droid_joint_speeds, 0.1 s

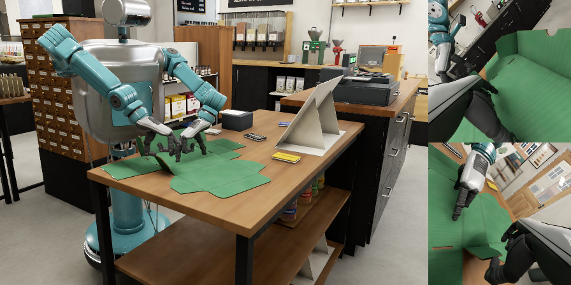R joints 122 23 -146 79 -40 11 154, 647 -155 61, 13 -3 -99, 71 70 7, 25, tips 17 20 106, 16 75 108, 6 44 75. L joints 69 8 -50 59 75 -75 -54, 576 4 12, 2 -1 -100, -3 100 -2, 75, tips 14 16 121, 15 -104 124, 6 -44 75. Torso joints 244. Base. Camera 1520 -669 425, -73 61 -30, 64 77 0

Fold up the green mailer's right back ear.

[-0.36, 0.31, 0.19, -0.14, -0.08, 0.01, -0.37, 0.74, 0.000, 0.000, 0.000, 0.000, 0.000, 0.000, 0.000, 0.000, 0.000, 0.00, -0.01, 0.00, -0.03, 0.01, 0.00, -0.02, 0.38, 0.000, 0.000, 0.000, 0.000, 0.000, 0.000, 0.000, 0.000, 0.000, 0.000, 0.000, 0.000, 0.00]
